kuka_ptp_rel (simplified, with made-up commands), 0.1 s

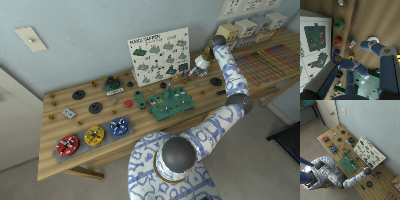R joints 83 91 108 75 -91 94 -172, 496 -401 76, 23 6 -97, -94 28 -21, 48, tips 0 28 103, 30 17 146, -29 17 147. Torso joints 523. Base. Head -22 55. Camera 7 124 676, 53 -21 -82, -37 -93 0

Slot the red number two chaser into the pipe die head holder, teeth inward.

; hold
